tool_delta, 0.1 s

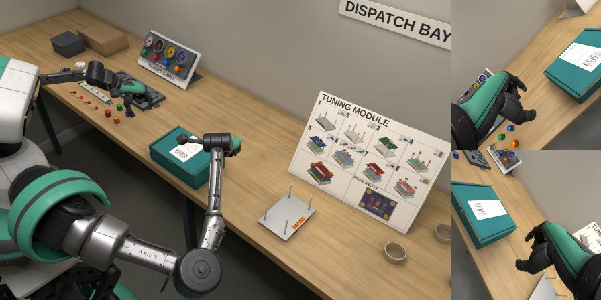R -12 854 871, 2 100 8, 20 -9 98, 32, tips 15 15 125, 15 79 126, 6 44 74, -10 40 66, -22 39 60. L -303 855 1131, 7 100 5, -83 9 -54, 32, tips 15 -15 124, 15 -79 125, 7 -44 74, -10 -40 66, -21 -39 59. Base. Camera 1886, 0 68 73, 100 0 0

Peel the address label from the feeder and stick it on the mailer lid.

done
